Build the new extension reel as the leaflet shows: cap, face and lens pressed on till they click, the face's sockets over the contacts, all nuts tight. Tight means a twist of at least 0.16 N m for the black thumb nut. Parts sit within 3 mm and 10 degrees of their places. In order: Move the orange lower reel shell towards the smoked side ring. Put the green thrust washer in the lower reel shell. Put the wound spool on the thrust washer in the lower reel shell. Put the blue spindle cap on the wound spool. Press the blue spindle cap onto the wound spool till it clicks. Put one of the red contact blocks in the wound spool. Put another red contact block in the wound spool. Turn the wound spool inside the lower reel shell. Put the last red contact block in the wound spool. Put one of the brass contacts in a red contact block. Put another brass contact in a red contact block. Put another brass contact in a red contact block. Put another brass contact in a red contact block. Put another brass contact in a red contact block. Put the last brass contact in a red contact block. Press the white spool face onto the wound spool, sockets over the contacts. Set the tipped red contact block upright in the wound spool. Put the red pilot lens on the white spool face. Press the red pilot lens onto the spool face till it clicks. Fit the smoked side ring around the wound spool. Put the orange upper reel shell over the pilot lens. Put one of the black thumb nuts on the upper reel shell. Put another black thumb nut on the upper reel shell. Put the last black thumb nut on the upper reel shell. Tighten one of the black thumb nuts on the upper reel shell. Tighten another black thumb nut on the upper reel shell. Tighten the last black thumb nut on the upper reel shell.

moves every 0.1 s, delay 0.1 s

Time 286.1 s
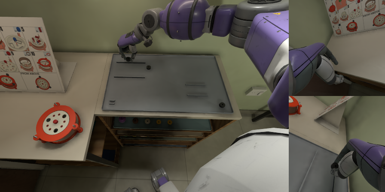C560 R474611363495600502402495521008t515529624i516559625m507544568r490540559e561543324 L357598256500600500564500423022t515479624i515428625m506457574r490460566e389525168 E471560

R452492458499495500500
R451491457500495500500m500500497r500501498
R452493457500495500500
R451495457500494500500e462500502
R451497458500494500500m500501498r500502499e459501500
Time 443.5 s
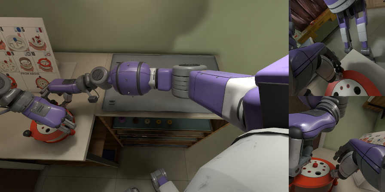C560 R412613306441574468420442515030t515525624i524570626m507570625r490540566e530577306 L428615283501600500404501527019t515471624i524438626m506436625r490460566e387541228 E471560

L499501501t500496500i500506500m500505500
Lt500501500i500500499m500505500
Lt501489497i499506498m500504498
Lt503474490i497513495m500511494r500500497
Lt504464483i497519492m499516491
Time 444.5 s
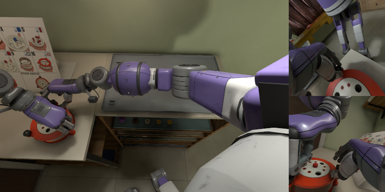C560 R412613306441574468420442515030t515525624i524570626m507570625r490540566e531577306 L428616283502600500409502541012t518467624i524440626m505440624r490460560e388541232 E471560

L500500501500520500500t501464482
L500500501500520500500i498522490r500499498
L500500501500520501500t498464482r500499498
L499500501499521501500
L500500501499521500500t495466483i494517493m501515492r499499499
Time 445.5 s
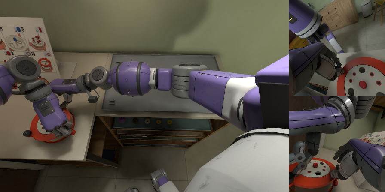C560 R412613306441574468420442515030t515525624i524570626m507570625r490540566e531577306 L428616283501600499448502585008t525464623i524441625m506441624r489457556e395540245 E471560

L499500501500507500500t486468483
R500501501500500500500 L500500501500499500500
Lt485469483m501515491
hold
R500505500t494486500
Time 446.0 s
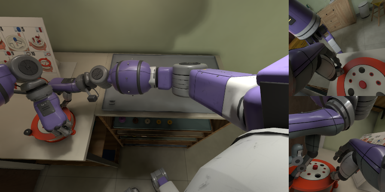C560 R412612306441574468420442515035t513520625i524570626m507570625r490540566e531576307 L428616283501600498449502586008t523464623i523441625m503441624r489457556e395540245 E471560

Rt494487500 Lm502517490
Rt495488500 Lt492474487i497516493m502515492
R501506500t495489500 Lt494490497i499506498m501506498
Rt496490500 Lt499500500i500499500m499500500
R501507500t496491500 Lt499500500i500499500m499499500
Rt497491500 L500499500t499500500i500499500m499498500
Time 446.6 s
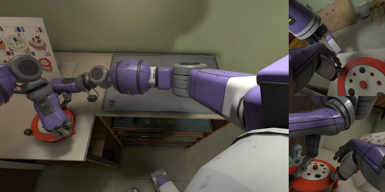C560 R412612306441574468420442515035t513520625i524570626m507570625r490540566e531576307 L428615283501600499449502586012t525467624i524439626m504440625r489457556e395540245 E471560

Rt497492501 Lt498501500i499499500m499497500
Rt497492501 Lt497504500i499495500m499494500r500500501
Rt497492501 Lt493508500i500493500m501492500r500501505
R499505499t497492500 Lt491508500m503495500r501503506
Rt497493500 Lt494505501r501502507
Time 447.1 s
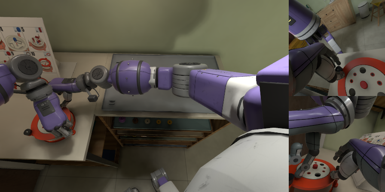C560 R412612306441574468420442515033t514522625i524570626m507570625r490540566e531576307 L428615283501600499449502586027t518474624i524432626m504432625r490459560e395540245 E471560

L499500500i500498500m502499501
Rt497494501 L499496500r500500503
L499491500m501499500r500500502
Rt497494501 L499487501
R499503499 L499485501
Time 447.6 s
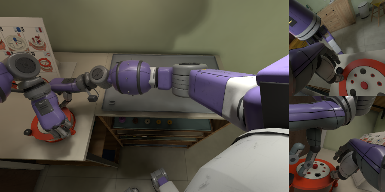C560 R412612306441574468420442515032t514523625i524570626m507570625r490540566e531576307 L428612283501600499449502586031t515476625i524430626m506431625r490460566e394538244 E471560

R499500499t498494500 L493484502500496500500
R501496498 L486484504500491500500
R509492495500504500500 L478488505500486500500
R518489491500508500500t500498500 L475494506500484500500e494494491
R525488488500511501500t502504500 L474498506500482500500
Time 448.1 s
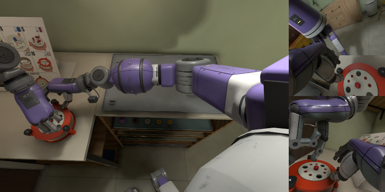C560 R416610304439574471420442519038t513517625i524570626m507570625r490540566e536571312 L421605285501600499435502576031t515476625i524430626m507430625r490460566e391535240 E471560

R535490484500515501500t502506500e519449533 L469498509500479501500
R544496479499520500500e521464521 L462497510500475501500
R533501473499525499500e506490505 L458496511501473500500
R508503467500527499500e480515492 L457496511501472501500
R480505464501526498500e453532478 L464497511500472501500
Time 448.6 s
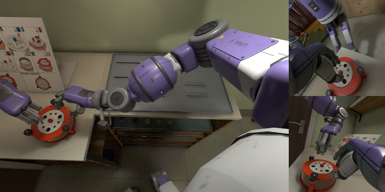C560 R430607294432573495434442547032t515523625i524570626m507570625r490540566e539559320 L401603290501600500409501542031t515476625i524430626m507430625r490460566e389535236 E471560

R464506462500526498500e437540465 L471499511500471501500
R466509470500520499500e446534463 L482499511501471500500
R480516482500511499500e470523473 L493501510501472500500
R491516493e488514484 L501501511501472500500
R497512498e496507493 L506502512500472500500
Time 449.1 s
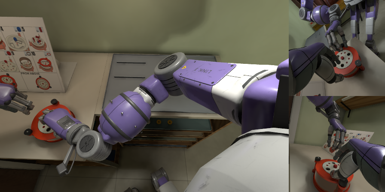C560 R418613282435575513448443563030t515525625i524570626m507570625r490540566e520573306 L394603296501600500400501492031t515476625i524430626m507430625r490460566e387535230 E471560

R499508500t500499500 L510502512500472500500
R499509500 L512503512501471500500
Rt499494501 L514503511501471499500
Rt498491501 L513503511501472499500e495495484
R498505501t497488502 L513503511501472500500e496492487
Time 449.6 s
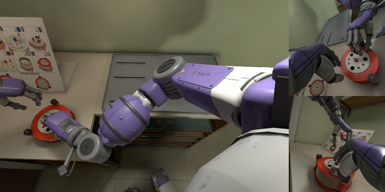C560 R418614282435575513448443563023t517532623i524570626m507570625r490540566e520574306 L399604301501600500417501445031t515476625i524430626m507430625r490460566e384534221 E471560

Rt496486502 L513503512501471500500e497491490
Rt496485503 L514503511500472500500e497490494
R499506500500500500500t495484503 L513503511500472499500e498487498
Rt495483503 L512503509501472499500
Rt495480503 L509501508501473500500
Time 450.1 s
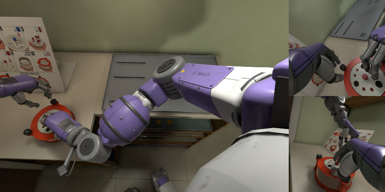C560 R418614282434574513448443563025t517530623i524570626m507570625r490540566e519574306 L406606307500600501454501411031t515476625i524430626m507430625r490460566e382528219 E471560

Rt495480502 L509507506500479499500e501495505
Rt495479502 L507515506501489499500e502509506
Rt494478502 L504518504
R499507500t494476502 L501511503500499500500
Rt494475501
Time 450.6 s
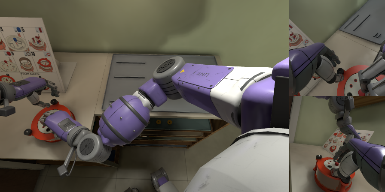C560 R418614282434574513448442563025t516530623i524570626m507570625r490540566e519574306 L409611309501600502472502404031t515476625i524430626m507430625r490460566e383529222 E471560

Rt493474501
Rt493474501
Rt493473501 L500500500500494500500
Rt493472501 L499500499500483500500e499510493
L498500499500474500500
Rt493471501 L497500500500470500500
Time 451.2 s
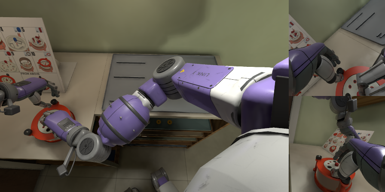C560 R418614282434574514448442563027t516528624i524570626m507570625r490540566e519574306 L409611309500600501487501401031t515476625i524430626m507430625r490460566e383533220 E471560

Rt493470500 L499499501500464500500
Rt493470500 L500500501500453500500e506519513
Rt493470500 L500501502500444501500
Rt493469500 L500503502501440501500
L500505501500441501500e522520543
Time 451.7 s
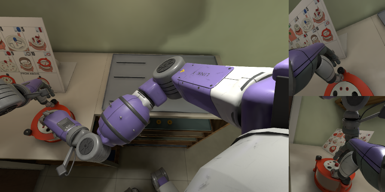C560 R418613283434574514449442563028t516527624i524570626m507570625r490540566e519573306 L409611309499600501561501421031t515476625i524430626m507430625r490460566e387543228 E471560

L500506501500441500500e527518546
Rt492469499 L500506501499441500500e531519544
Rt492469499 L501507501499439500500e535521542
Rt492469499 L502506500498453500500
L502504500498475500500
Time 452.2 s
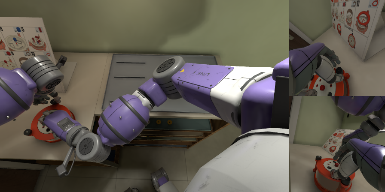C560 R418613283434574514449442563029t516526623i524570626m507570625r490540566e519574306 L409614310499600501599501512031t515476625i524430626m507430625r490460566e402552248 E471560

Rt492470500 L500501499499493500500
hold
Rt492472500
hold
Rt493472500 Lt500493500i500506500m500505501
Rt493473500 Lm500505501
